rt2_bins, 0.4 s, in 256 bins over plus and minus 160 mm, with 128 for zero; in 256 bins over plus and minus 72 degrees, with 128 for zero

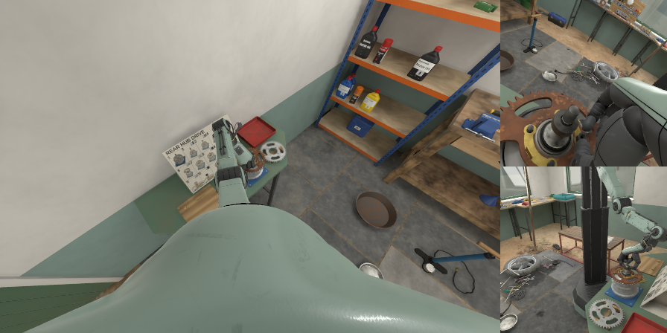R 635 -16 143, 8 -11 -99, -78 -62 1, 5, tips 22 39 129, 24 74 131, 8 52 89, -13 48 80. Base. Head -3 58. Camera 98 -4 973, 53 -3 -85, -5 -100 0

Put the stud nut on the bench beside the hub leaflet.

0 128 128 128 128 128 131 254 128 131 128 129 123 128 128 128 128 128 128 128 128 128 128 128 128
